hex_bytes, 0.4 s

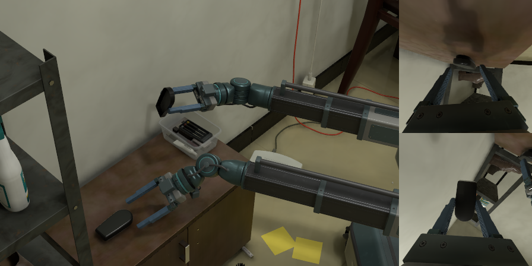R -76 1220 1393, -87 -20 -45, 36 34 -87, 49. L -159 1385 1126, -83 49 -28, 43 23 -88, 70. Camera 1817, 1 69 72, 100 -1 0

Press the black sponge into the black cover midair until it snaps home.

91582C72F7C19614C165D7257DC8A65DD71C8581FE
